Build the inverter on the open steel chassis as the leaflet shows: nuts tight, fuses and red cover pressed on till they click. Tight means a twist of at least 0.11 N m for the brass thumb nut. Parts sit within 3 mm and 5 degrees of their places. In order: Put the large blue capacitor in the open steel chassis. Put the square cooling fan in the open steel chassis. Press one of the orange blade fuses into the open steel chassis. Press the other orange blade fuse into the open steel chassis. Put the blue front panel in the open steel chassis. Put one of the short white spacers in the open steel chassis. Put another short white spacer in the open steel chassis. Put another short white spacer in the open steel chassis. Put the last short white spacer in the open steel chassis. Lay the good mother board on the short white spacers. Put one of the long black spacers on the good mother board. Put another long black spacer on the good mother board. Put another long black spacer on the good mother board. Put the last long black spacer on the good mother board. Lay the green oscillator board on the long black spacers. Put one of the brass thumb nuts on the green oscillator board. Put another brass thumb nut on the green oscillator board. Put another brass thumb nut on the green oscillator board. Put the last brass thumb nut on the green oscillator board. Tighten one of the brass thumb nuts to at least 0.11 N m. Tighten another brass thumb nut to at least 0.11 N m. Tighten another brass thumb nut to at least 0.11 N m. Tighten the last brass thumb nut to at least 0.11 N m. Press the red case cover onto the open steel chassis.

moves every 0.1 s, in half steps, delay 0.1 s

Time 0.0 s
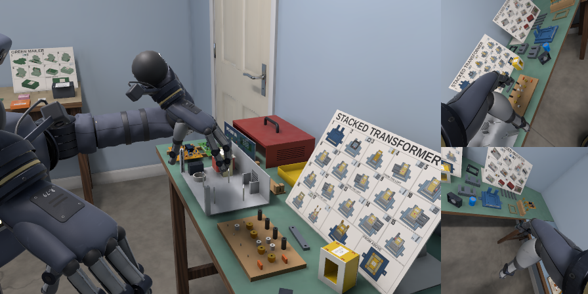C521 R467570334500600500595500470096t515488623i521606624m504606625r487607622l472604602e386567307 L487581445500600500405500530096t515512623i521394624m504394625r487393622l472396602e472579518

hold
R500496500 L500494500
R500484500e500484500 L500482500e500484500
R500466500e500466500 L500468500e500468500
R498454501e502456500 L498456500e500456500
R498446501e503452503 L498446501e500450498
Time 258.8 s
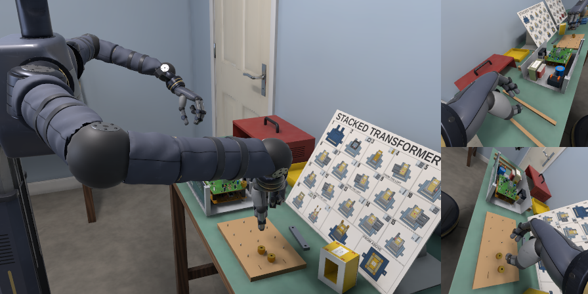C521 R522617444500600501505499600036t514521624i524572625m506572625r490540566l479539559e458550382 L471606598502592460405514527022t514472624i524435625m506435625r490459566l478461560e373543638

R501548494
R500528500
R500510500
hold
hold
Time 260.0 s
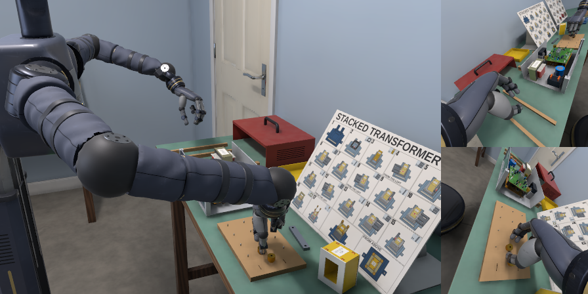C521 R522630441500600500500500600030t515524624i524569625m506568625r490540566l479539559e459555384 L471606598502592460405514527022t514472624i524435625m506435625r490459566l478461560e373543638

R500510500t500503500m500495500
Rt500503500i500496500m500495500
Rt500503500i500496500m500495500
Rt500504500m500495500
Rt500504500i500496500m500495500
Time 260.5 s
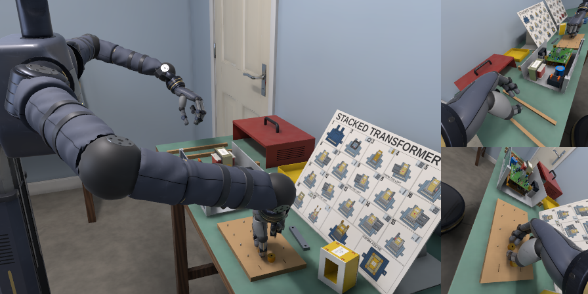C521 R522632441500600500500500600019t515529624i524564625m506561625r490540566l479539559e460555384 L471606598502592460405514527022t514472624i524435625m506435625r490459566l478461560e373543638

Rt500504500i500496500m500495500
Rt500499500i500496500m500500499
Ri500496500m500501500
R500498500t500502500i500501500m500499500
R500488500t500508498i499499499m500495499r500500499l500500499
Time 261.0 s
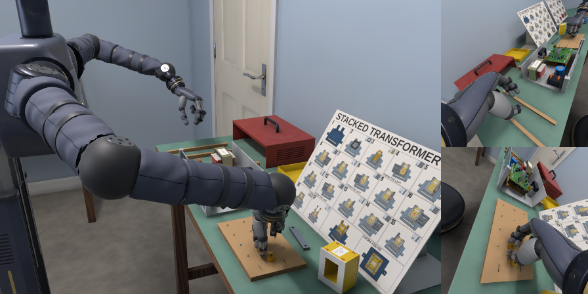C521 R522632441500600500500500600013t515530624i524559625m506558625r490540566l479539559e460555384 L471606598502592460405514527022t514472624i524435625m506435625r490459566l478461560e373543638

R500476500t501512497i499497499m499494498r500500497l500500497
R498464501t500508498l501500497
R493458511500496500500t500508498i499495499r500500497
R481460543500484500500t500508498i499495498m500495498r500500497l501501498e513484507
R467466576500470502500t500509498i499495498l500500498e526488521
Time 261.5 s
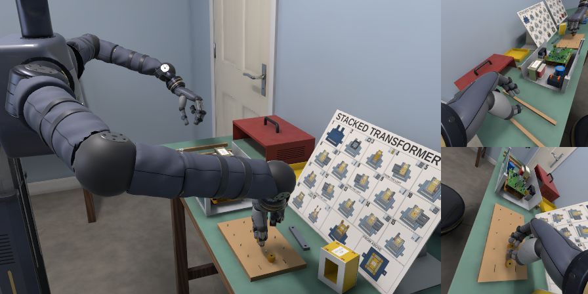C521 R521625442501600500499500600010t516533624i523559625m506556625r490540563l479539557e459553383 L471606598502592460405514527022t514472624i524435625m506435625r490459566l478461560e373543638

R458476599500462502500r500500497l500500498e537498534
R451484610500458500500t500510497l500500498e543506543
R449490611500458500500r500500497l500501498e549504553
R451490612502458500500
R451488612502456500500
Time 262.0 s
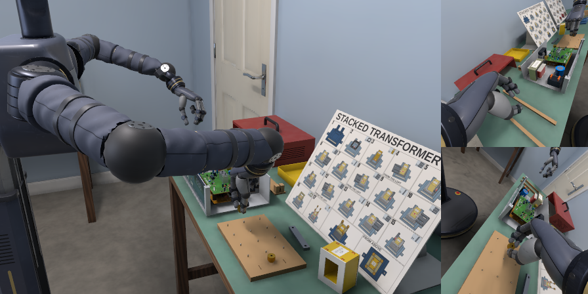C521 R510619469500600499465501594009t516533624i523559625m506555625r491540559l479540553e469552392 L471606598502592460405514527022t514472624i524435625m506435625r490459566l478461560e373543638

R449490611500456500500r499501498l500501499
R451490612500458500500e550504590
R451488612500458500500e548498600
R451488612500458500500t499509498r500502499l500501499e542500609
R451490612502458500500t499511497m500494497e533506613
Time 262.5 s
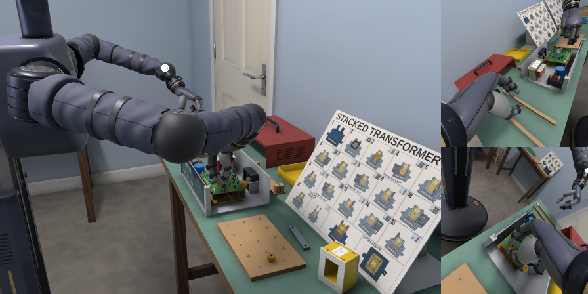C521 R496616500500600500430501571009t516533624i523559625m506555625r490541557l478541552e483554416 L471606598502592460405514527022t514472624i524435625m506435625r490459566l478461560e373543638

R452492606502460500500t499510497m500495498e524506615
R457498593500464500500t500512496i499495498m500494497e515504610
R473514559500478500500t500513496i499494498
R488528526502490500500m500493497
R497522503t500513496
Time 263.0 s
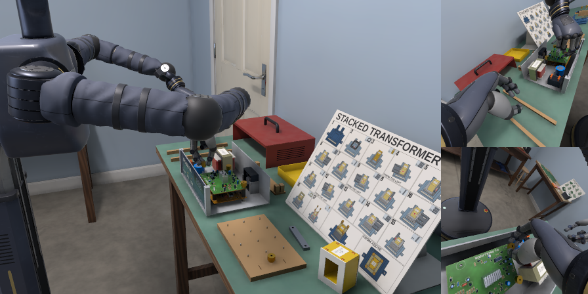C521 R485615526500600499410500544009t515533624i523559625m506555625r490543556l478542551e489555444 L471606598502592460405514527022t514472624i524435625m506435625r490459566l478461560e373543638

hold
R500500498
hold
hold
hold
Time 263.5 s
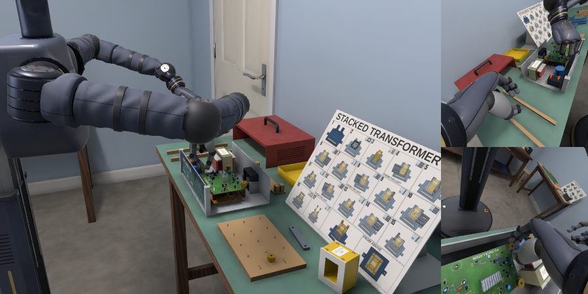C521 R485618526500600500410500543009t515533624i523559625m507556625r490543556l478542551e488557445 L471606598502592460405514527022t514472624i524435625m506435625r490459566l478461560e373543638

hold
R500504500
R498508501
R498510501498500500500
R500508500
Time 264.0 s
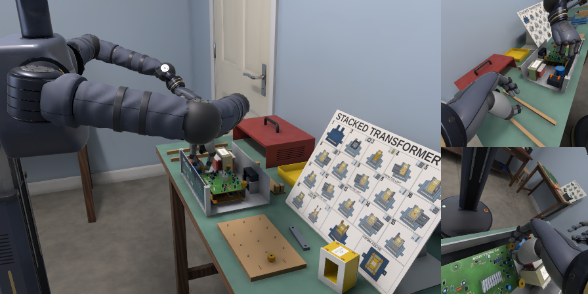C521 R485619527500600501410500543009t515533624i523559625m507556625r490543556l478542551e488558445 L471606598502592460405514527022t514472624i524435625m506435625r490459566l478461560e373543638

hold
hold
hold
R500504500
R500508500
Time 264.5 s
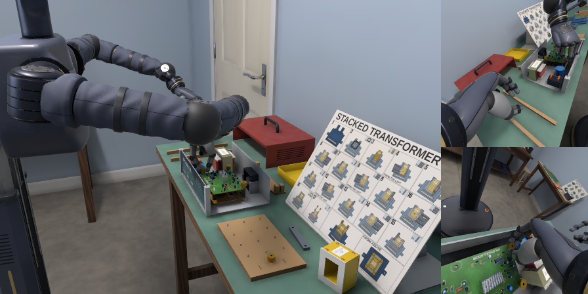C521 R485620527500600500410500543009t515533624i523559625m507556625r490543556l478542551e488558445 L471606598502592460405514527022t514472624i524435625m506435625r490459566l478461560e373543638

hold
R500500500500506500500
R500500500500538500500
R502500500500574498500e497492434
R502500500500590498500e497478427
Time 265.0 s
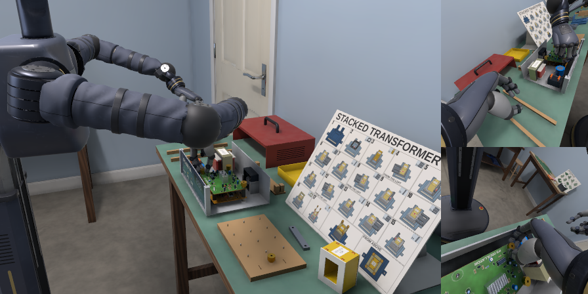C521 R485621527500600499420501560009t515533624i523559625m507555625r490543556l478542551e488559442 L471606598502592460405514527022t514472624i524435625m506435625r490459566l478461560e373543638

R502500500502590500500
R502500500502580500500e498458456
R502500500502568500500
R502500500500562500500
R500500502500560502500e495508485
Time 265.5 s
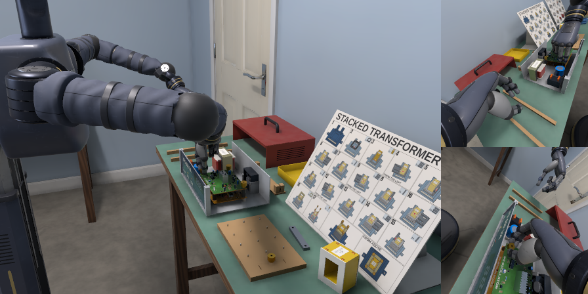C521 R485621526500600500483500599009t515533624i523558625m507555625r490543556l478542551e487550428 L471606598502592460405514527022t514472624i524435625m506435625r490459566l478461560e373543638

R500500502500560500500e487562476
R502500500500564500500t502515496i500496499e482582479
R502500500500576500500
R502500500500582500500
R501500502500556498500
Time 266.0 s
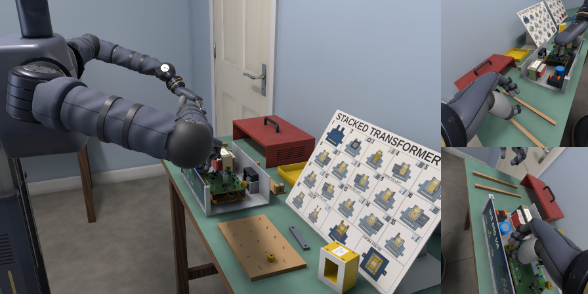C521 R485621526500600500545500589009t514532625i524558625m507555625r490543556l478542551e484561424 L471606598502592460405514527022t514472624i524435625m506435625r490459566l478461560e373543638

hold
R501500502500504500500
Rt503516495
Rt503513496i499497499m499494497
R501500502498498500500t501505499i500499500m500498499
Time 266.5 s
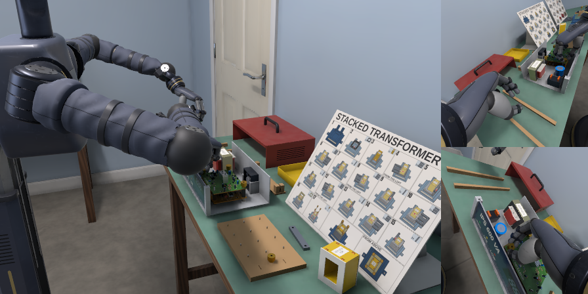C521 R485621526500600501559499580009t514532625i524557625m507555625r490543556l478542551e484566426 L471606598502592460405514527022t514472624i524435625m506435625r490459566l478461560e373543638

R501500502498496500500t500499500i500501500m500501500
Rt500498500i500502500m500502500
Rt500498500i500504500m500504500
Rt500497500i500505500m500505500
Rt501497499i500504500m500508500r500498503l500500502
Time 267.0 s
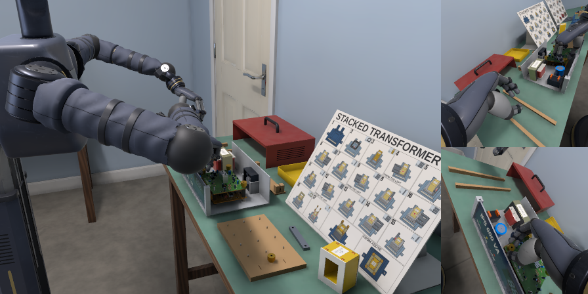C521 R485621527500600500558500582016t514528625i524560625m507558625r490543556l478542551e484565427 L471606598502592460405514527022t514472624i524435625m506435625r490459566l478461560e373543638

Rt501499499i500503500r500498506l501498505
Rt501502499r500498506l501497505
R500498498t500499500i500504500m500504500r500500503l501498504
R501482496t500494500i500508500m500508500r500500502l500500503
R504462493500498500500t500494500r500500502l500500502
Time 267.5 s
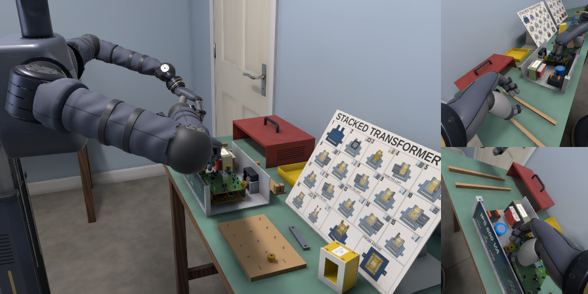C521 R485621526500600500558500582025t515526624i524566625m507567625r490540562l479539557e484565427 L471606598502592460405514527022t514472624i524435625m506435625r490459566l478461560e373543638

R517454463500490500500r500500502l500500502
R532458427500480500500r500500502
R544474402500474502500r500500502
R552492387500470502500
R553500383500468500500
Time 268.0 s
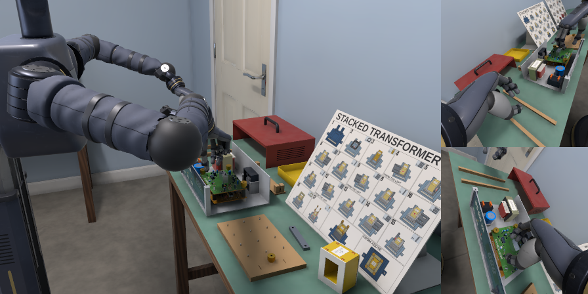C521 R493611509500600499544500590036t515521624i524572625m507573625r490540565l479539559e480556410 L471606598502592460405514527022t514472624i524435625m506435625r490459566l478461560e373543638

R552500385500468500500
R552500387500468500500
R552500385500468500500
R552500385500468502500
R552500385500468502500e475494475
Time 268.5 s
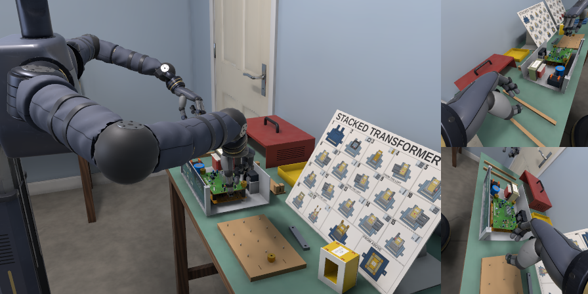C521 R507611477500600500516500599036t515521624i524572625m507573625r490540566l479539559e465551388 L471606598502592460405514527022t514472624i524435625m506435625r490459566l478461560e373543638

R552500387500468500500
R552500387500468500500
R552506387498468500500
R551514391498468500500
R540544411498474500500
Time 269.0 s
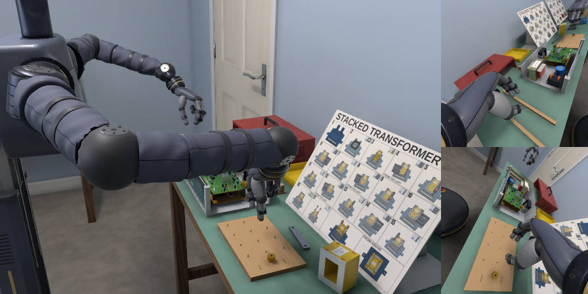C521 R522612445500600500486500599036t515521624i524572625m507573625r490540566l479539559e460551384 L471606598502592460405514527022t514472624i524435625m506435625r490459566l478461560e373543638

R529572439498482500500e524524526
R516574469498490500500e521520524
R504554491498496500500
R498530500
hold
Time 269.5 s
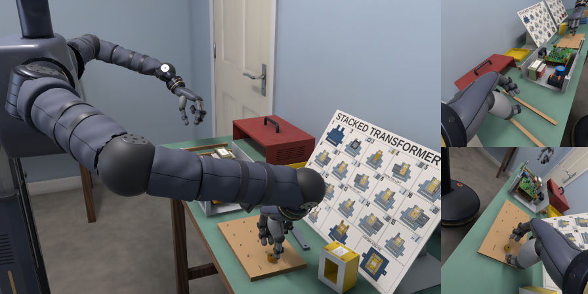C521 R527627434500600500475500597036t515521624i524572625m507573625r490540566l479539559e465557389 L471606598502592460405514527022t514472624i524435625m506435625r490459566l478461560e373543638

R500500500
hold
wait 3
R500508500t500504500i500496500m500495500
R500518502
R501520502t500504500m500495500
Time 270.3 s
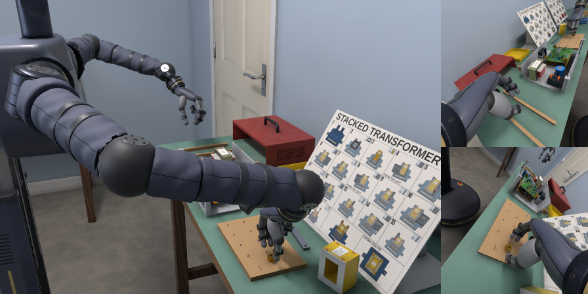C521 R527628434500600500475500597034t515522624i524571625m507572625r490540566l479539559e465558390 L471606598502592460405514527022t514472624i524435625m506435625r490459566l478461560e373543638

R502518500t500503500i500496500m500495500
Rt500503500m500495500
Rt500503500i500496500m500495500
Rt500503500i500496500m500495500
Rt500504500i500496500m500495500
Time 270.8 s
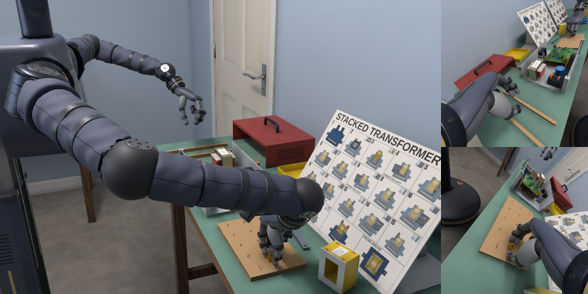C521 R527632434500600500475500597021t515527624i524565625m507563625r490540566l479539559e466559391 L471606598502592460405514527022t514472624i524435625m506435625r490459566l478461560e373543638

Rt500504500i500496500m500495500
Rt500504500i500496500m500495500
Rt500504500i500496500m500494500
Rt500499500i500496500m500500499
Rt500505498i499499499m499498498
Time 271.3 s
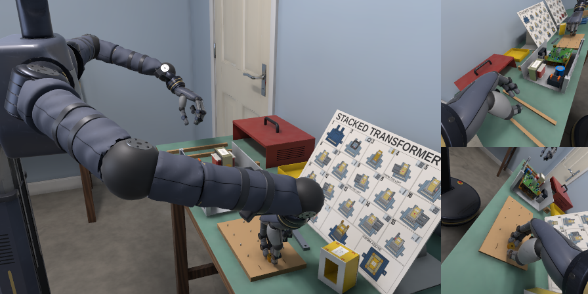C521 R527632434500600500475500597011t515531625i524559625m507556626r490540566l479539559e466559391 L471606598502592460405514527022t514472624i524435625m506435625r490459566l478461560e373543638

R500490500t501511496i499497498m499495497r500500497l500500498
R500476500i499498499
R500462500t501509498i499496499r500500497l501500497
R497450503500498500500r500500497
R490432516500494500500r500500497l501501498
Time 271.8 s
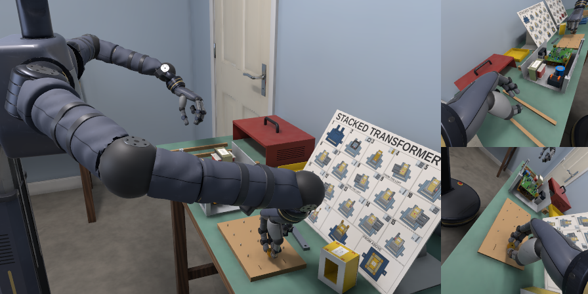C521 R527627434500600500475500597009t515533623i524559625m506556625r490540563l479540557e465557389 L471606598502592460405514527022t514472624i524435625m506435625r490459566l478461560e373543638

R481422537500486500500r500500497l500500498
R465448570500474500500e511480507
R451482601500462502500t500508498r500501497l500500498e523492524
R446498614500458502500e532502537
R444500614502458500500e537506544
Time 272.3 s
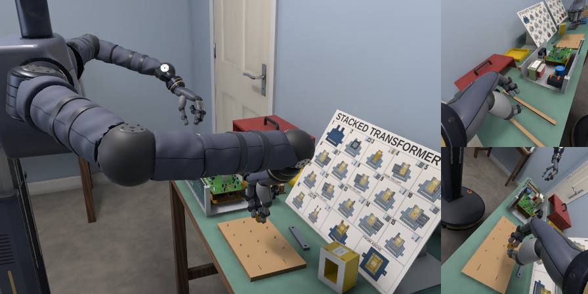C521 R519613449500600500456501590009t515533624i524559625m506556625r490540559l479540554e467553390 L471606598502592460405514527022t514472624i524435625m506435625r490459566l478461560e373543638

R444500612502458500500m500496499r499501498l500501498
R442500612500456500500
R442500614500456500500
R444500612500458502500m500496498r500502499l500501499e544504583
R445500608501460502500
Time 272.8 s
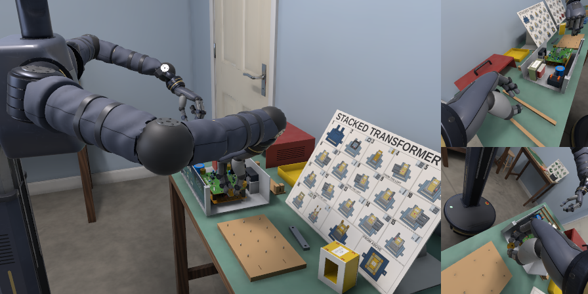C521 R504613480501600500424501565009t515533624i524559625m506556626r490542556l478541551e478555406 L471606598502592460405514527022t514472624i524435625m506435625r490459566l478461560e373543638

R452504596502464500500
R469520558500478500500t500510497i499495498m499495498
R489532522500492500500
R498524501t500512496i499494498m500494497
Rt500508498i499496499m500496498
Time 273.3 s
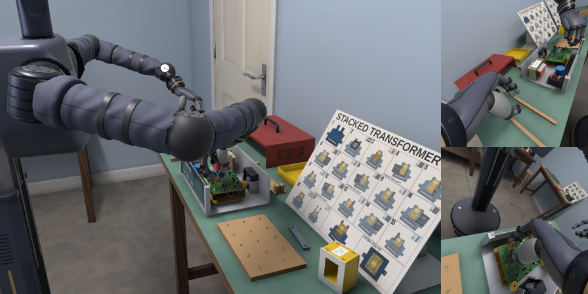C521 R494617501500600499410500543009t515533624i524559625m506556626r490543555l478542551e485559424 L471606598502592460405514527022t514472624i524435625m506435625r490459566l478461560e373543638

hold
hold
hold
hold
hold
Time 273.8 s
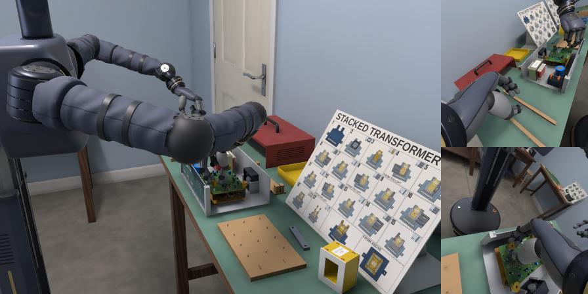C521 R494618501500600500410500543009t514533624i524559625m506556625r490543555l478542551e485559424 L471606598502592460405514527022t514472624i524435625m506435625r490459566l478461560e373543638

R502504500
R501508502
R501510502
R500508500
hold
